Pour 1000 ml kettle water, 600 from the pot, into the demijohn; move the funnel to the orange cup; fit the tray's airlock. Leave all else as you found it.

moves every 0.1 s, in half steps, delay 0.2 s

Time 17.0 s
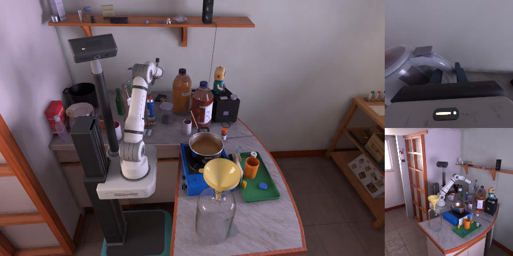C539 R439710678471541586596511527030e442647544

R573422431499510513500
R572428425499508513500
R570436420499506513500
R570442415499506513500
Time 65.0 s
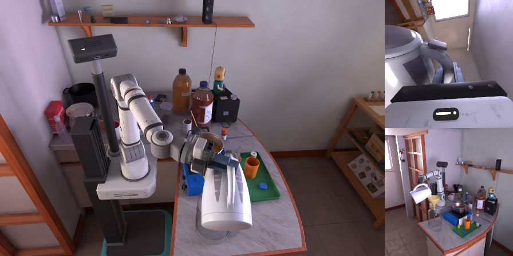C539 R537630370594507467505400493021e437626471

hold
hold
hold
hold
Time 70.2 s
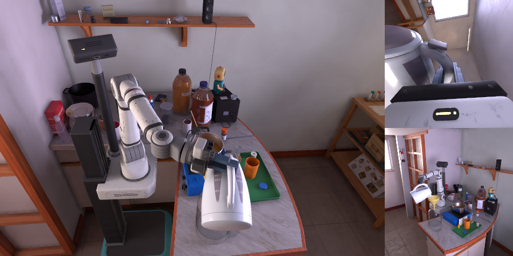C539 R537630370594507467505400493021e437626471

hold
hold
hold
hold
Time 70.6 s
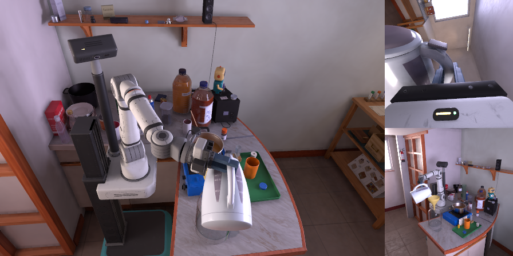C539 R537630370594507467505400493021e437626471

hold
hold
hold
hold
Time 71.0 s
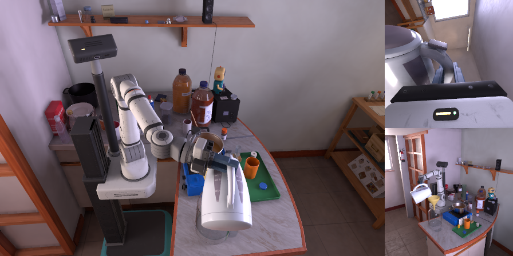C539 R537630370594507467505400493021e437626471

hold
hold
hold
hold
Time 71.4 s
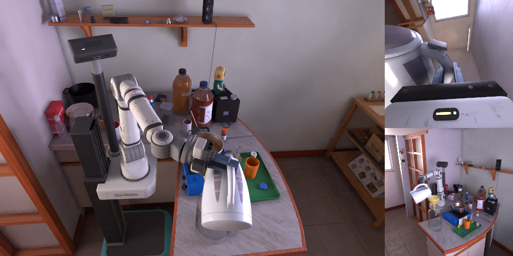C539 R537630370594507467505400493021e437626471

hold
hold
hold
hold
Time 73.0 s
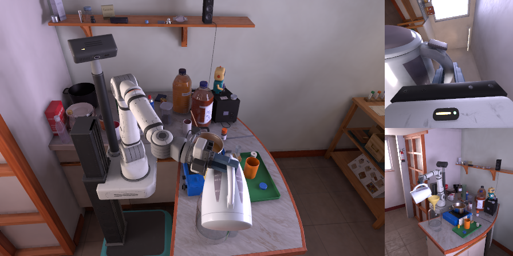C539 R537630370594507467505400493021e437626471

hold
hold
hold
hold
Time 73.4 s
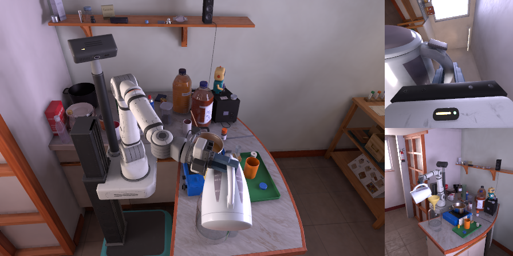C539 R537630370594507467505400493021e437626471

hold
hold
hold
hold
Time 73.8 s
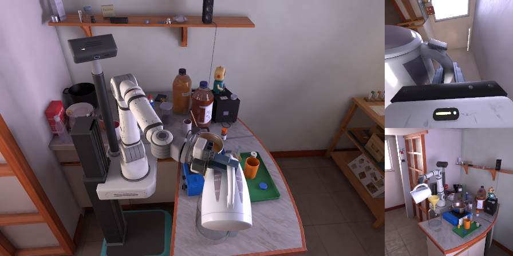C539 R537630370594507467505400493021e437626471

hold
hold
hold
hold
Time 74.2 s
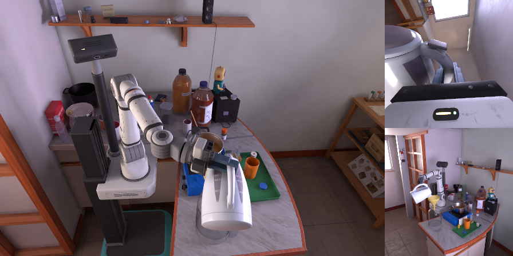C539 R537630370594507467505400493021e437626471

hold
hold
hold
hold
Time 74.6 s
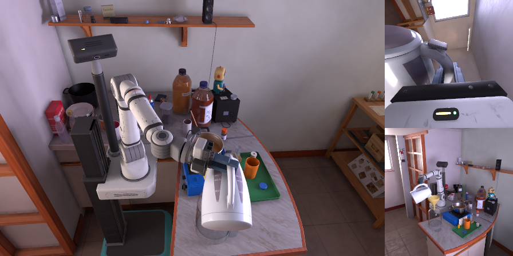C539 R537630370594507467505400493021e437626471

hold
hold
hold
hold
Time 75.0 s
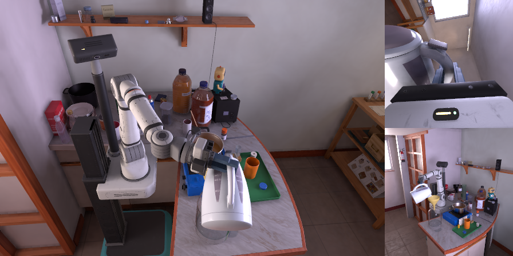C539 R537630370594507467505400493021e437626471

hold
hold
hold
hold
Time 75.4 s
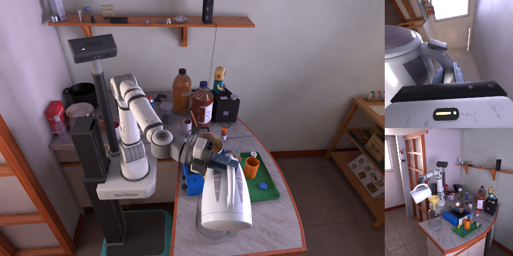C539 R537630370594507467505400493021e437626471

hold
hold
hold
hold
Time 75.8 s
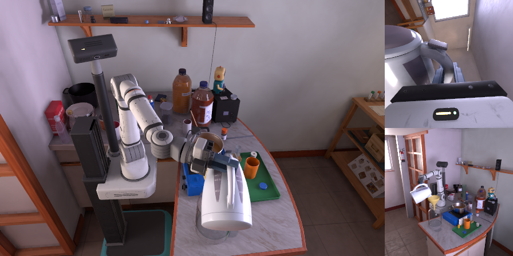C539 R537630370594507467505400493021e437626471

hold
hold
hold
hold
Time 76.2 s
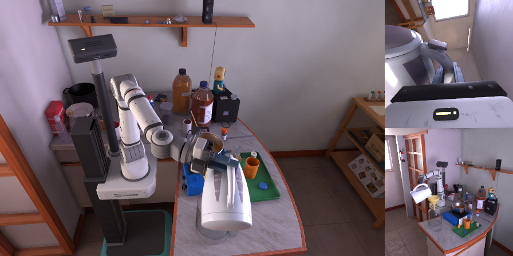C539 R537630370594507467505400493021e437626471

hold
hold
hold
hold
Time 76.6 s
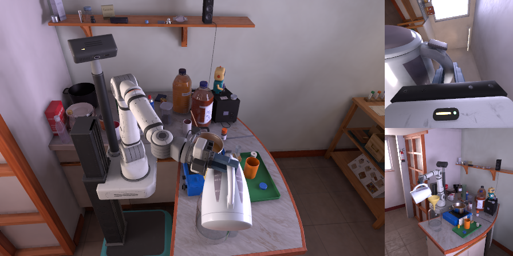C539 R537630370594507467505400493021e437626471

hold
hold
hold
hold
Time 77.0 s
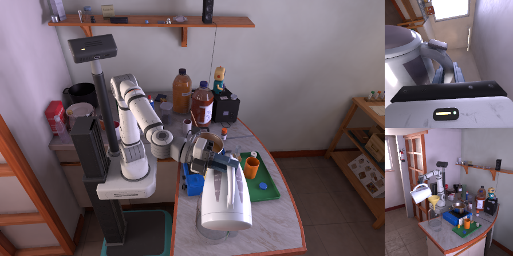C539 R537630370594507467505400493021e437626471

hold
hold
hold
hold
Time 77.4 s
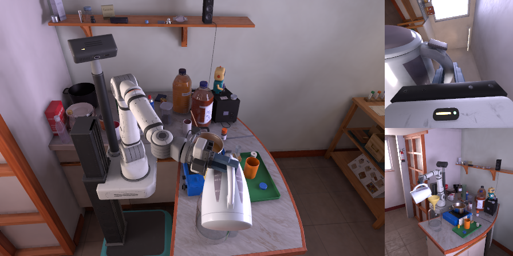C539 R537630370594507467505400493021e437626471

hold
hold
hold
hold
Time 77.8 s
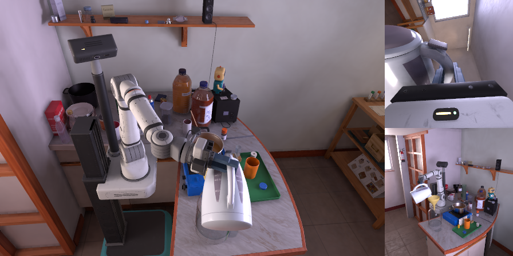C539 R537630370594507467505400493021e437626471

hold
hold
hold
hold
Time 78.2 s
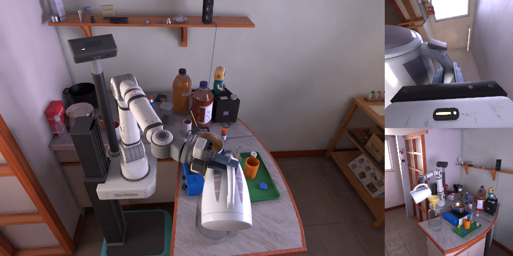C539 R537630370594507467505400493021e437626471

hold
hold
hold
R498492505496500500500
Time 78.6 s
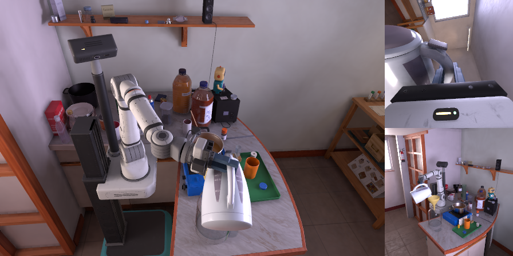C539 R537630370594507467505400493021e437626471

R499492507493500499500
R500492509493502499500
R499492507494502501500
hold
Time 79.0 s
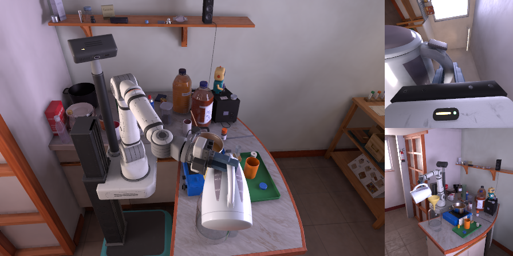C539 R538630371594506466504400495021e437626471

hold
hold
hold
hold
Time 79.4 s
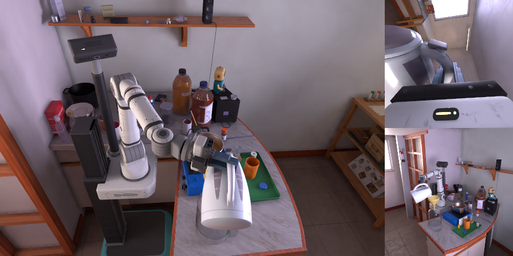C539 R538629371594506466505400495021e436626472

hold
hold
hold
hold
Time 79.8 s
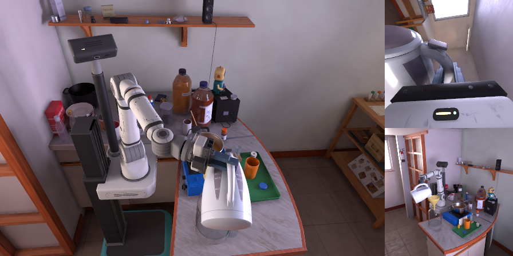C539 R538629371594506466505400495021e436626472

hold
R498498494499500498500
R497504488506500498500
R497510477513500499500
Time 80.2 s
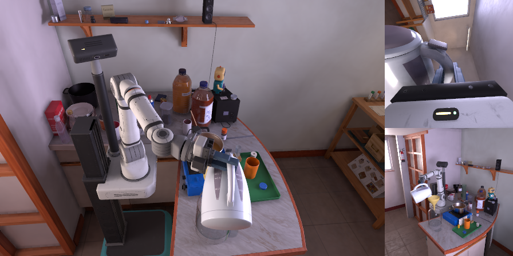C539 R538629371594506466504400495021e437626472

R497512473517500499500
R496514467519500498500
R499518461523500499500
R497516458525500498500
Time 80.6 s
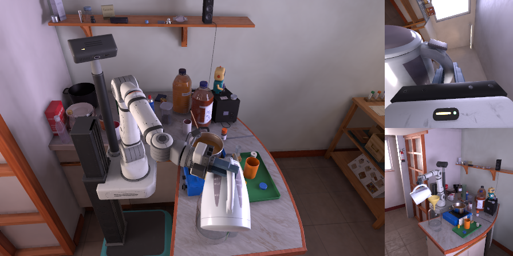C539 R537633365594510467504402481021e439626467

R495512454528500499500
R495510454530500498500
R496512451530502498500
R498516446531502495500
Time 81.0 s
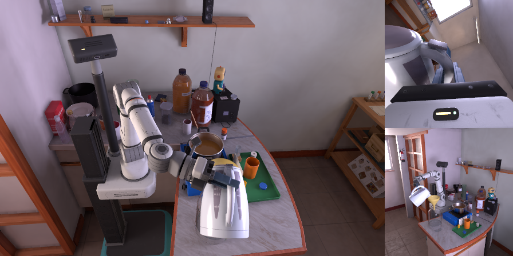C539 R537637356594518471505408460021e442629457

R498520440532502497500
R496524436532500497500
R496524441532500497500
R495524448532502497500
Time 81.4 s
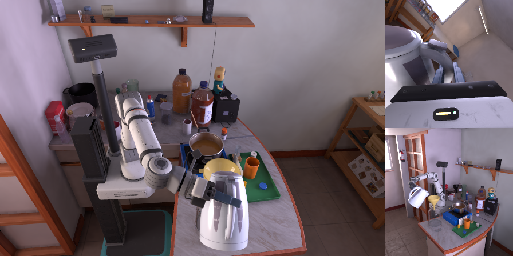C539 R537642344594523475504420440021e446633444

R495524454530502498500
R497522462527502497500
R498522466525500498500
R498516475521500498500
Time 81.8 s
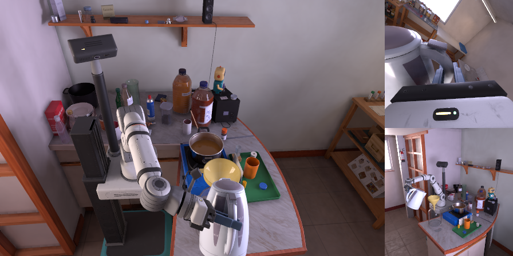C539 R536648334594527480503434425021e449640432

R497512484517500499500
R498504494513502499500
hold
R497494503508500499500
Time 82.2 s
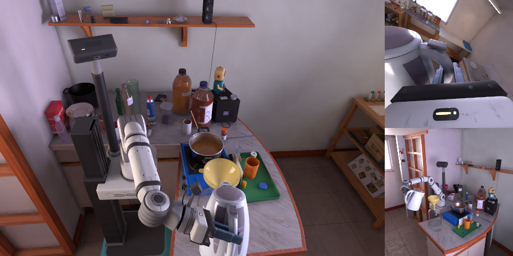C539 R537652330594529483503442419021e450643427

hold
R496496502506500499500
hold
R501494506506500499500
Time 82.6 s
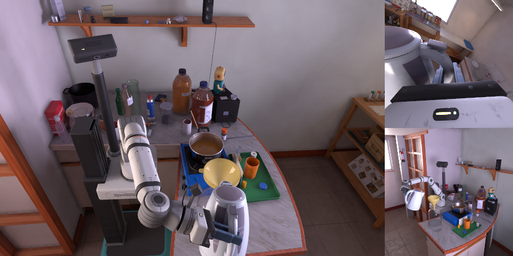C539 R536652329594529484503444417021e450644426

R518496516511502500500
R540498531514506498500
R563496551518508497500
R577498562521508498500
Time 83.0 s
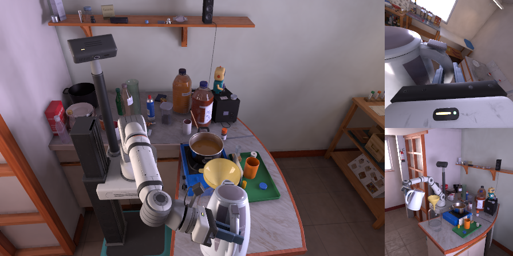C539 R540652332594529483501447415021e451643428

R586498567523510499500
R589502570523510499500
R590500577525510498500
R585500581525506498500
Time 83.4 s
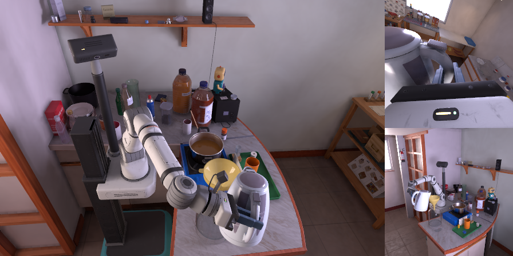C539 R558653345593530480494457410021e456639437

R577500587523502497500
R567502595521498498500
R554502605519494498500
R541500615519490498500
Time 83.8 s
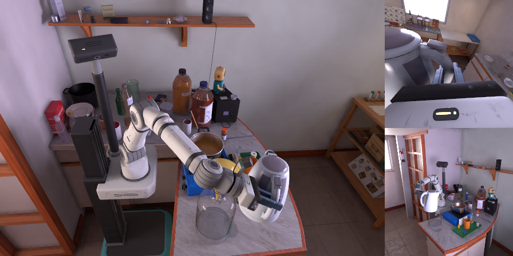C539 R575655362593532481491469405021e461637445

R526502620515484500500
R514500623513478499500
R499502624510474498500
R489502625508472499500
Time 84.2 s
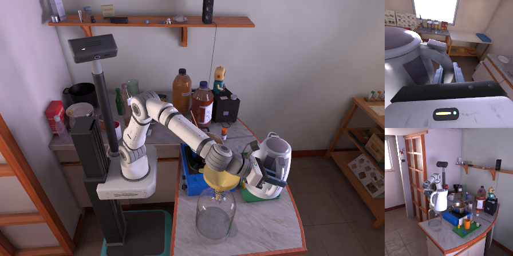C539 R582656386594533492501476403021e459633454

R481502626506470499500
R478502625506470499500
R474504622506470499500
R470502622506470499500
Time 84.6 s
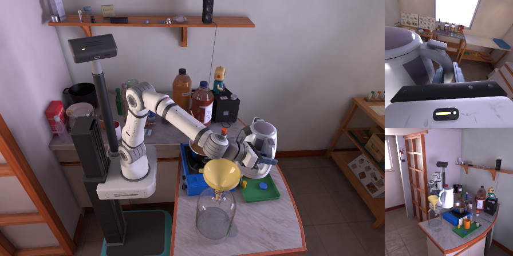C539 R579657411594533511520476405021e453629463

R466502622507468501500
R462502623507468501500
R458504620507468501500
R456504619506468499500
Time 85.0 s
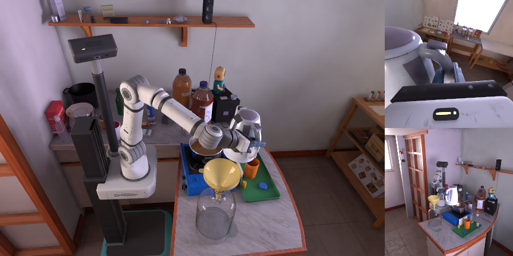C539 R573659436589532531539477411021e446627471

R453502618505468502500
R450502615505468502500
R448502616505468502500
R445504615507468501500
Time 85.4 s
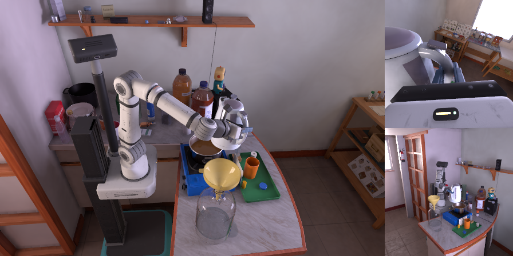C539 R564661460581532549557476422021e438625477

R445504615506468504500
R444504613506468504500
R446504613505468502500
R446504611505468502500
